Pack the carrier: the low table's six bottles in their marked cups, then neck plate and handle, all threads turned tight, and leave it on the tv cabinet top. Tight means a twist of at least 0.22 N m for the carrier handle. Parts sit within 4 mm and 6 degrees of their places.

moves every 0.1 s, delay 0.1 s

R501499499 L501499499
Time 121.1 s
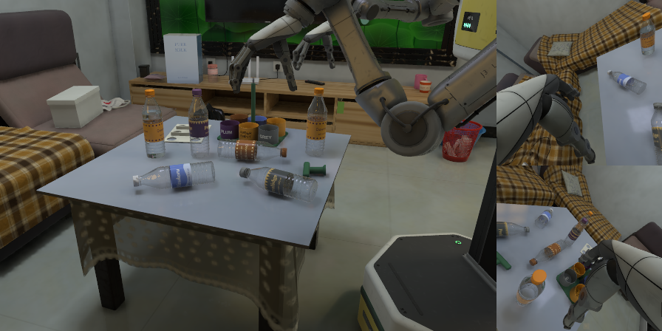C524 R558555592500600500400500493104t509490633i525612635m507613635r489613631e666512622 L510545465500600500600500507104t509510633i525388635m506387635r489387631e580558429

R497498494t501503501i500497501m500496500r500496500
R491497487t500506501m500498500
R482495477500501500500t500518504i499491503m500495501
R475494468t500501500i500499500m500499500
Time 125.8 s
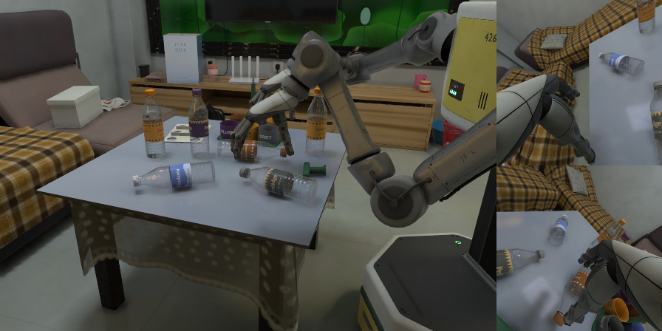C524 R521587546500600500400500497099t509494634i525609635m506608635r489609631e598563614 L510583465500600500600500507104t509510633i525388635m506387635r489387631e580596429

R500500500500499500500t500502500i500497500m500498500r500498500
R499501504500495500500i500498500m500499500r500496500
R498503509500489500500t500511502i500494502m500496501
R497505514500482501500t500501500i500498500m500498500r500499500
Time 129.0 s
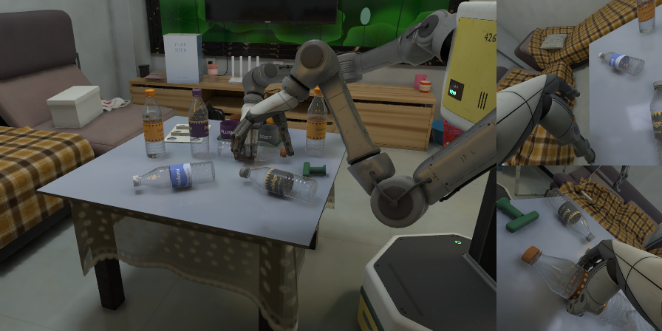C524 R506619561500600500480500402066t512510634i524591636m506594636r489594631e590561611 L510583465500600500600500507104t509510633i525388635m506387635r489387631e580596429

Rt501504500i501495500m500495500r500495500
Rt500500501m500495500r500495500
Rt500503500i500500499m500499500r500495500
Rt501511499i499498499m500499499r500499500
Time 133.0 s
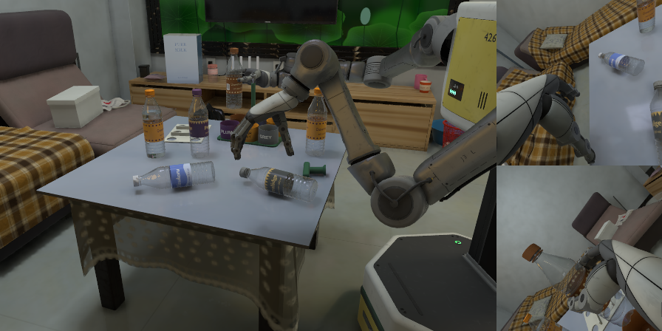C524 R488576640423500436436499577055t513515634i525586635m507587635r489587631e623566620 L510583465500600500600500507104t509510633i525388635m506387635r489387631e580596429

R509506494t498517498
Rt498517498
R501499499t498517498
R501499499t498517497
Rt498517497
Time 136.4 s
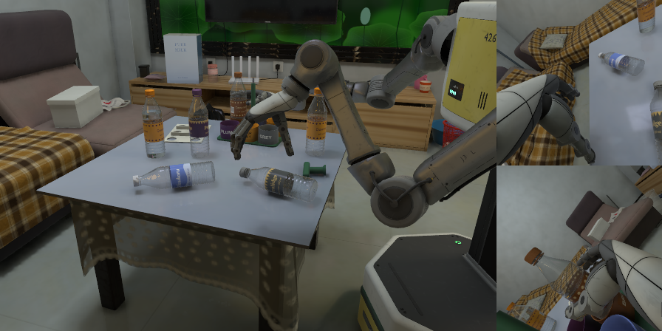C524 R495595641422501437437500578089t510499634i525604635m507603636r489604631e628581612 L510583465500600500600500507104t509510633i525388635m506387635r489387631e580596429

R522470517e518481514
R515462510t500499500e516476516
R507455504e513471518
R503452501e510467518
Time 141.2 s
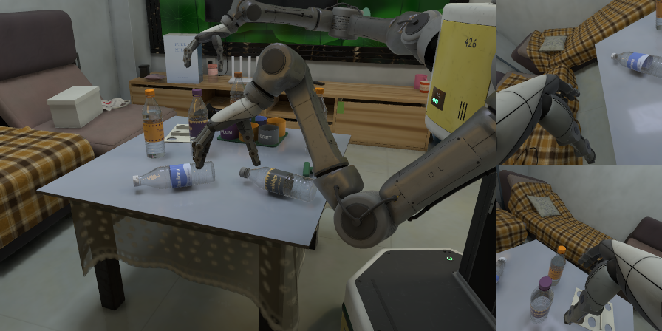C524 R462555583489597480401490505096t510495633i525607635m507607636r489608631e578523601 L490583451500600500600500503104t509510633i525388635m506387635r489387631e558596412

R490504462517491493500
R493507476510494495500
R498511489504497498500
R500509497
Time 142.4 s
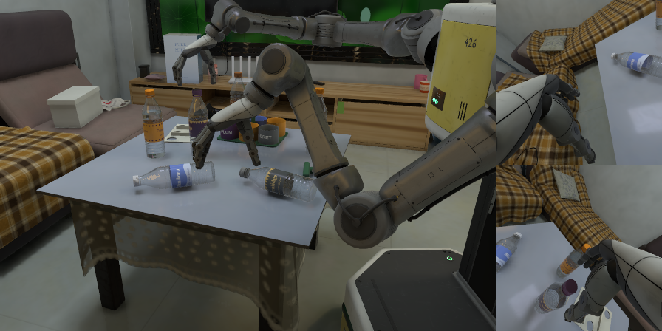C524 R459567571500600500400500493086t510500634i525601635m507604635r489604631e569529596 L490583451500600500600500502104t509510633i525388635m506387635r489387631e558596412

R501539500t501506500i500493500m500494500r500495500
R501538500t501506500i500493500m500495500r500495500e499517498
R501534499t501506500i500494500m500495500r500495500e500514498
R501528499t501506500i500494500m500495500r500495500
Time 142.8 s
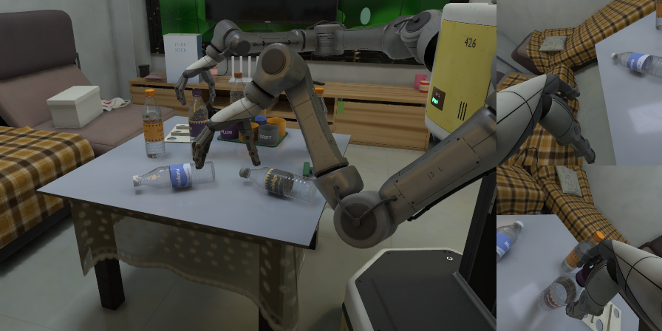C524 R459582571500600500400500493073t511506634i525593635m507598635r489599631e569534596 L490583451500600500600500502104t509510633i525388635m506387635r489387631e558596412

R501520499t501505500i500494500m500495500r500495500
R501512499t501505500i500495500m500495500r500495500
R501504500t500500501i500499500m500495500r500495500
Rm500495500r500495500
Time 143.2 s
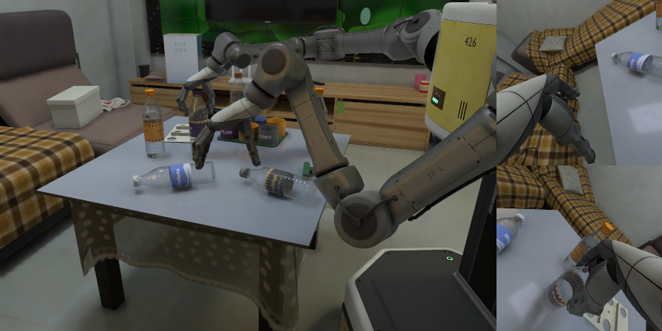C524 R459589571500600500400500493063t512511634i525589635m507591635r489592631e570538596 L490583451500600500600500502104t509510633i525388635m506387635r489387631e558596412

Rm500495500r500495500
Rt500499499m500495500r500495500
Rt500503499i500498500m500500501r500495500
Rt501511499i500494500m500499500
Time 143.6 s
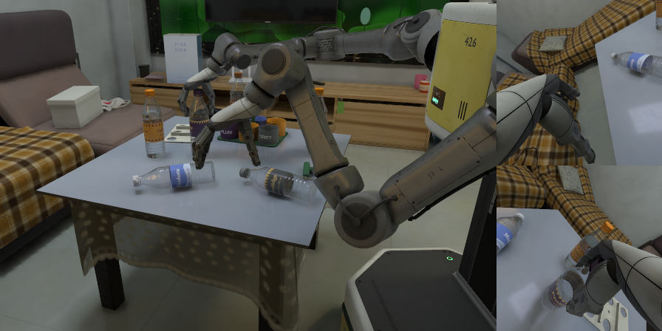C524 R459590571500600500400500493062t512509634i525588635m507587635r489585631e570539596 L490583451500600500600500502104t509510633i525388635m506387635r489387631e558596412

Rt501518499i500491499m500498499
Rt501517499m500496499
Rt501518499i499488499m500492499r500498500
Rt501517498i499487499r500496500
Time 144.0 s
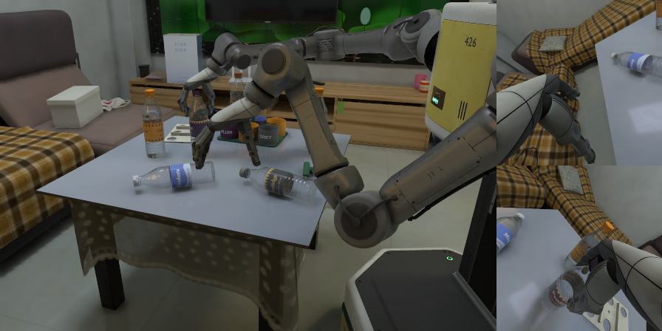C524 R459590571500600500400500493058t513514634i525587635m507588635r489584631e570539596 L490583451500600500600500502104t509510633i525388635m506387635r489387631e558596412

R500495499t501517498m500492499
R501486499t501517498
R502476501t501517498
R506467510500496500500t500517498
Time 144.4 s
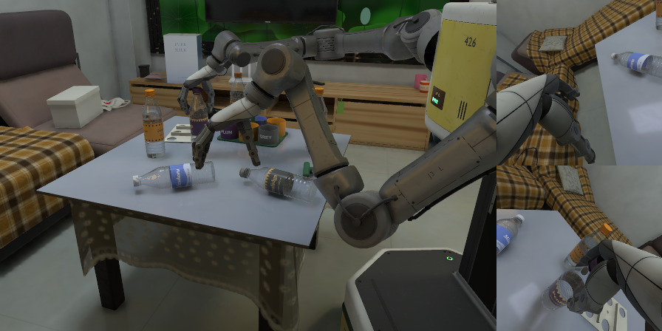C524 R459587571500600500400500493055t513514634i525585635m507585635r489580631e570538596 L490583451500600500600500502104t509510633i525388635m506387635r489387631e558596412

R511464521499490500500t500517498i499490499
R516465533499486500500t500517498
R519469539500485500500t500517498
R521476543500486500500t500517498
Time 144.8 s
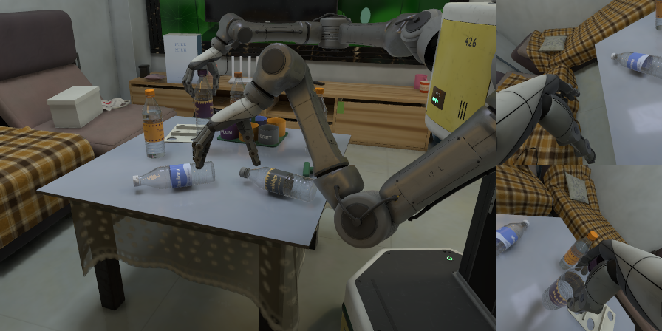C524 R464572583500600500403500476054t513514634i525585635m507585635r489580631e576527600 L490583451500600500600500502104t509510633i525388635m506387635r489387631e558596412

R523482544500488500500t500517498
R525489546500491500500t500517498
R527496545500493500500t500517498
R527503542500495499500t500517498
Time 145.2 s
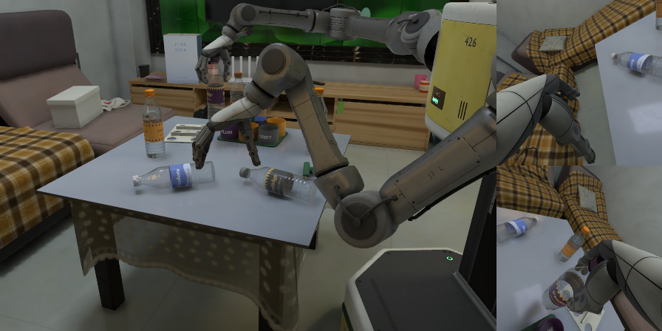C524 R473567600499600499407499463054t513514634i525585635m507585635r489580631e582523603 L490583451500600500600500502104t509510633i525388635m506387635r489387631e558596412

R525506537501497499500t500517498
R520507528t500517498
R515505519t500517498
R508502508500500500500t500517498
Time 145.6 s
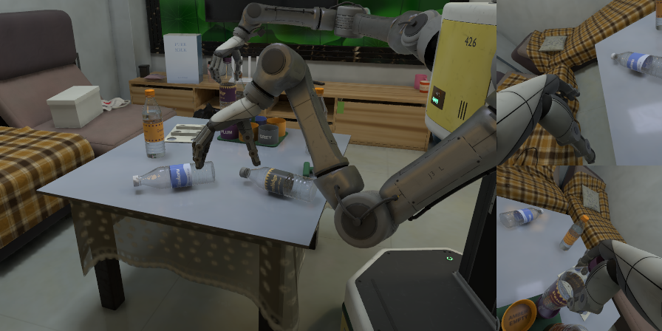C524 R483571614500600500409500460054t513514634i525585635m507585635r489580631e589521605 L490583451500600500600500502104t509510633i525388635m506387635r489387631e558596412

Rt500517498
R501498499t500517498
Rt500517498
R500499500t500517498
R498500501499500499500t500517498
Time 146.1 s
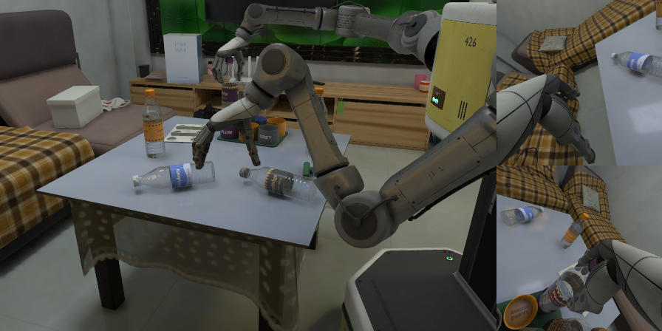C524 R483571615500600500409500460054t513514634i525584635m507585635r489580631e590521605 L490583451500600500600500502104t509510633i525388635m506387635r489387631e558596412

R497503501499500498500t500517498
R498509500499500499500t500517498
R500515500t500517498
R501519500t500517498e497507500
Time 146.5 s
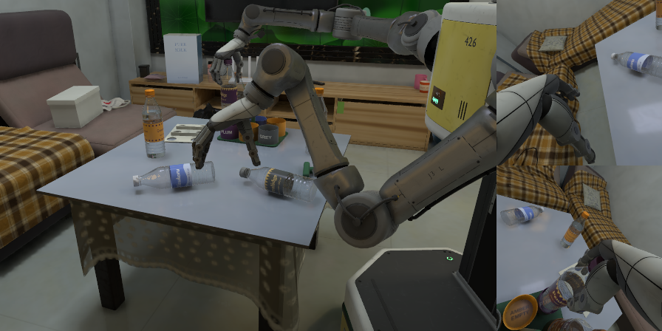C524 R482574616501600498409501459054t513514634i525585635m507585635r489580631e587524605 L490583451500600500600500502104t509510633i525388635m506387635r489387631e558596412

R501521499t500517498
R501522498t500517498
R501522499t500517498
R501519499t500517498
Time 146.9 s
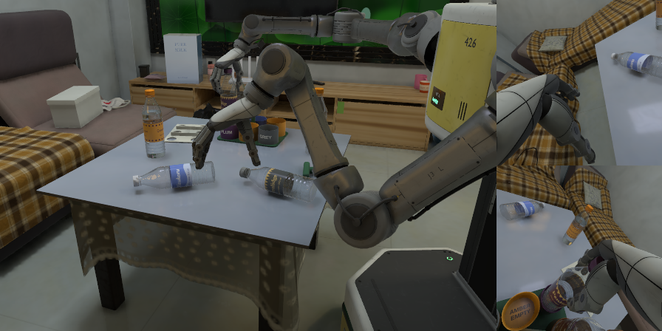C524 R482582616501600498409500459054t513514634i525585635m507585635r489580631e587526604 L490583451500600500600500502104t509510633i525388635m506387635r489387631e558596412

R501514499t500517498
R502508499t499517498
R501503499t499517498
R501501499t499517498
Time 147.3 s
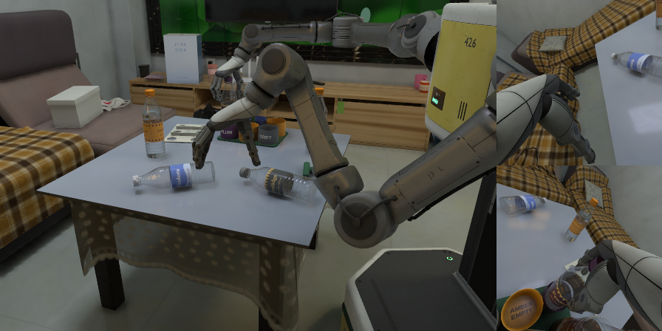C524 R482588616501600498409500460054t513514634i525584635m507585635r489580631e587529604 L490583451500600500600500502104t509510633i525388635m506387635r489387631e558596412

Rt499517498
R501501500t499517498
Rt499517498
Rt499513499i499492499m500496499
Rt500504500i500497500m500499500
R501500499t500499500i500501500m500501500
Rr500501500
Ri500501500m500501500r500502500
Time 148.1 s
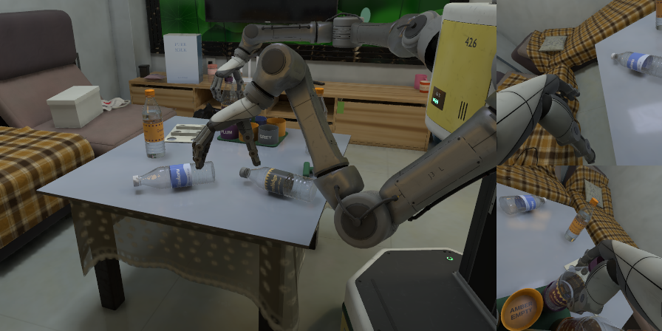C524 R482588616501600498409500460057t512512634i525585635m507586635r489580631e587529604 L490583451500600500600500502104t509510633i525388635m506387635r489387631e558596412

Rt500501500i500501500m500501500
R501497499t500498500i500503500m500503500r500504500
R501488500t499495500i500508500m500508500r500509500
R500477499t499491500i500511500m500511500r500515500
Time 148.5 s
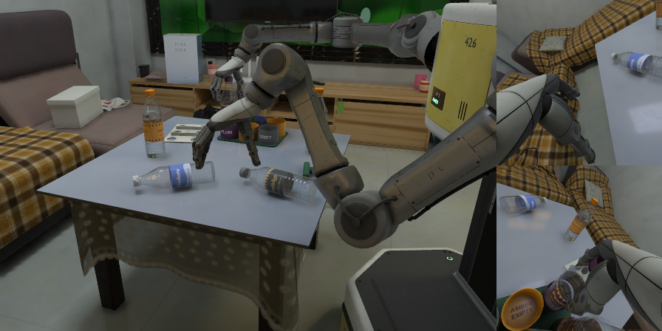C524 R482588616501600498409501459062t512510634i525588635m507589635r489583631e587529604 L490583451500600500600500502104t509510633i525388635m506387635r489387631e558596412

R499464497500501500500t498490500i500511500m499511500r500516500
R498458495500502500500t499491500i500510500m499510500r500514500
R496461489500504499500r500509500
R494470482499507499500m500504500
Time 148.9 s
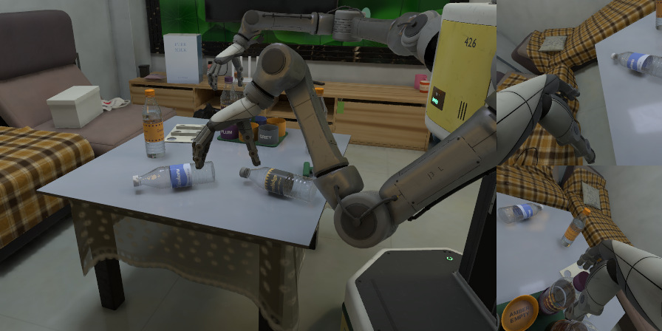C524 R481574615501600498408501461088t510499634i525603636m506602635r489602632e587524605 L490583451500600500600500502104t509510633i525388635m506387635r489387631e558596412

R490483472499510498500
R487493465499513498500
R485505457499516498500
R484511454499518498500
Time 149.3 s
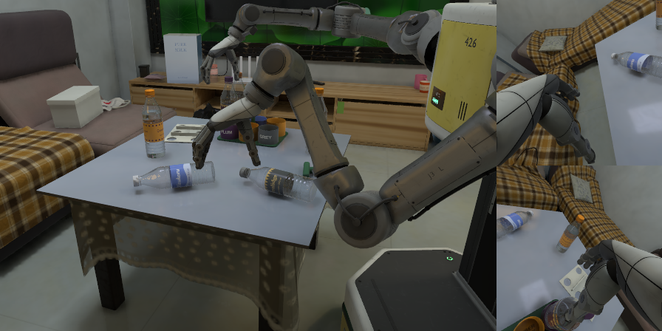C524 R476570601505600496402504480091t510497634i525604636m506605635r489605632e585521604 L490583451500600500600500503104t509510633i525388635m506387635r489387631e558596412

R483515451499519497500e482511493
R482516450499519497500
R482515449499520498500
R483516450499521498500
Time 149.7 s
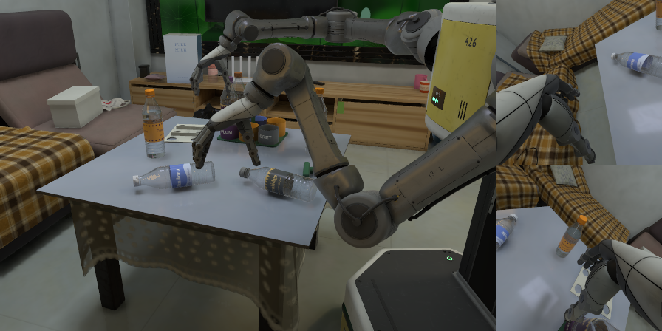C524 R469575583507600494400508503091t510497634i525604636m506605635r489605632e580524602 L490583451500600500600500503104t509510633i525388635m506387635r489387631e558596412

R483516450499522497500
R482515451499523497500
R482515451498524496500
R483516451498524496500
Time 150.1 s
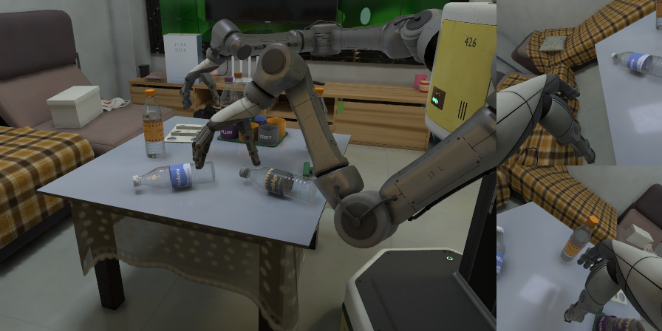C524 R461582563509599490407512534091t510497634i525604636m506605635r489605632e566534594 L490583451500600500600500503104t509510633i525388635m506387635r489387631e558596412

R483515451499525496500
R483516452499526496500e458517457
R483515451499527496500
R483515452499527496500
